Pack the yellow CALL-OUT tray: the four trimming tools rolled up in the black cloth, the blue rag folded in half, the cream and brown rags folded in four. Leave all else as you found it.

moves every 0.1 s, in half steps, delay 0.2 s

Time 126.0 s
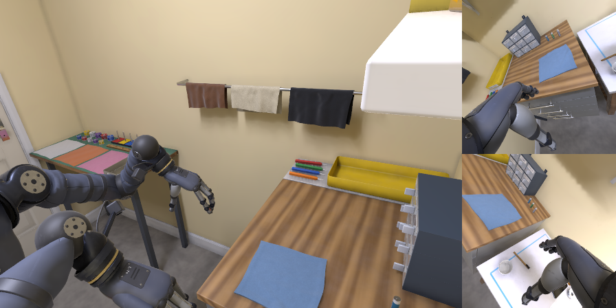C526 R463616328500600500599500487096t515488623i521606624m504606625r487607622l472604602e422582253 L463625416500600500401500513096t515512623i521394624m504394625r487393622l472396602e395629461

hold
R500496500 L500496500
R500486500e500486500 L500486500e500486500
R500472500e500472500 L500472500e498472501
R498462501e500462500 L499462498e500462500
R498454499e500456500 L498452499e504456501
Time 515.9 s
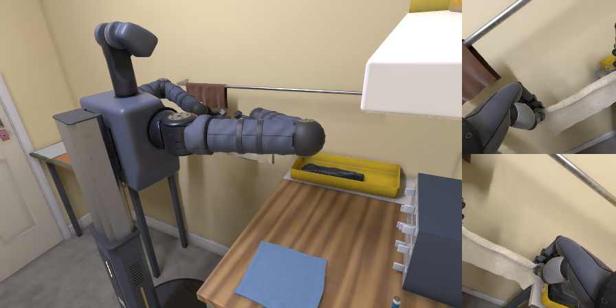C526 R534620518503596529554474580000t513541624i521550626m503551626r488550620l472560609e543571407 L492620544525596515451526416000t513459624i519448626m504449626r488451620l473450608e417571578

Le491592482
Le491590475
Le492588469
Le493584465
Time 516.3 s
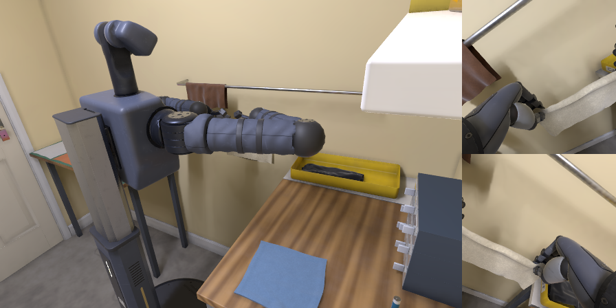C526 R534620518503596529554474580000t513541624i521550626m503551626r488550620l472560609e543571407 L492620544525596515451526416000t513459624i519448626m504449626r488451620l473450608e414591576

L500500500e495582458
Le496578453
Le497574447
Le499572440
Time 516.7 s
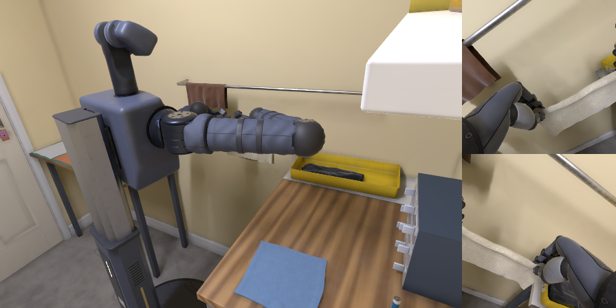C526 R534620518503596529554474580000t513541624i521550626m503551626r488550620l472560609e543571407 L492620544525596515451525416000t513459624i519448626m504449626r488451620l473450608e413610568

Le499568434
Le500556438
L500500500
L500502500500500500500
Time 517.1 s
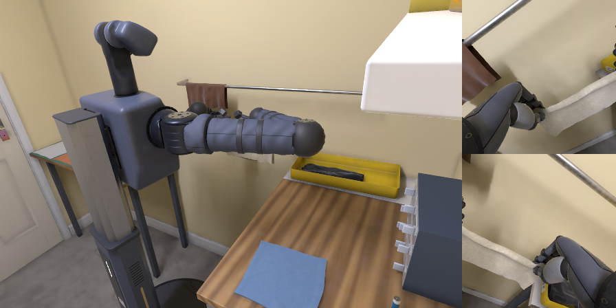C526 R534620518503596529554474580000t513541624i521550626m503551626r488550620l472560609e543571407 L492620544525596514451525416000t513459624i519448626m504449626r488451620l473450608e413626555

hold
hold
hold
hold
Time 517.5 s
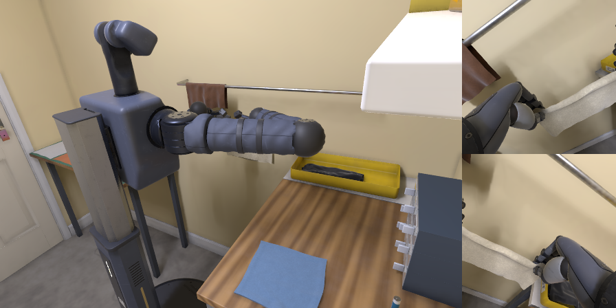C526 R534620518503596529554474580000t513541624i521550626m503551626r488550620l472560609e543571407 L492620544525596514451525416000t513459624i519448626m504449626r488451620l473450608e413629551

hold
B500500495
B500500487
B500500478
B500500470
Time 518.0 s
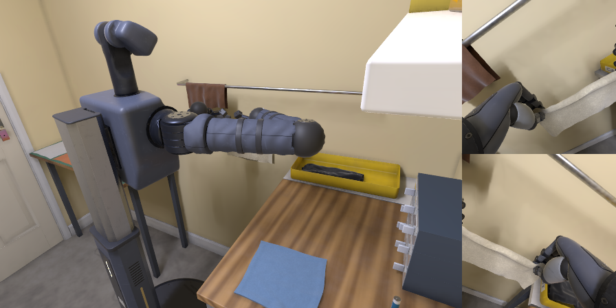C526 R534620517503596529555474579000t513541624i521550626m503551626r488550620l472560609e543571406 L493620543525596514451525417000t513459624i519448626m504449626r488451620l473450608e413629551

B500500463
R499500498 B500500456
R499500498 B500500449
R499500498501502502500 L499498498 B500500443
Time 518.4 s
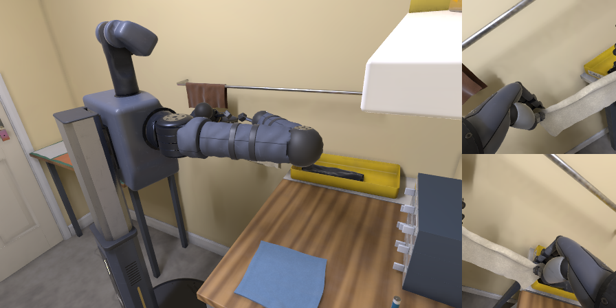C526 R540620504506596529563474574000t513541624i521550626m503551626r488550620l472560609e539571395 L501620535527596512443525422000t513459624i519448626m504449626r488451620l473450608e421629550

B500500438
R499500498500500500500 L501500498 B500500433
R499500498 B500500428
B500500424
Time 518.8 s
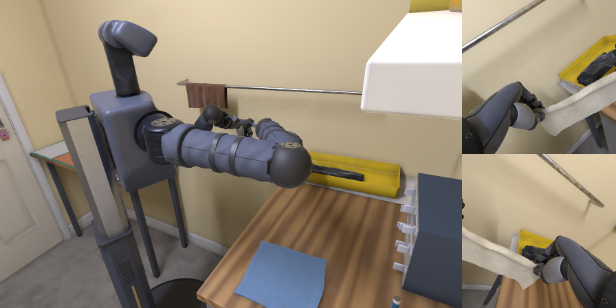C526 R547620480510596527575475561000t513541624i521550626m503551625r488550620l472560609e527571374 L514620517528596507430525434000t513459624i519447626m504449626r488451620l473450608e438629547

B500500422
B500500420
B500500418
B500500418
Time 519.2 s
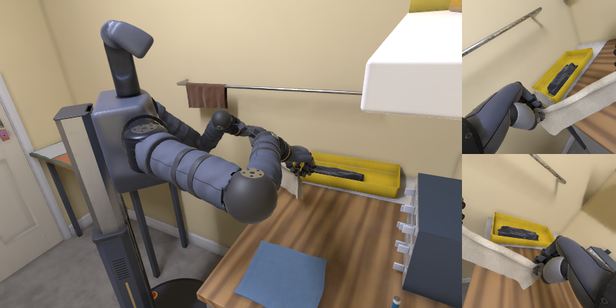C526 R550620447517596524587475542000t513541624i521550626m503551625r488550620l472560609e506571349 L527620491529596500416525452000t513459624i519447626m504449626r488451620l473450608e459629538

B500500419
B500500420
R500498500 B500500421
B500500424
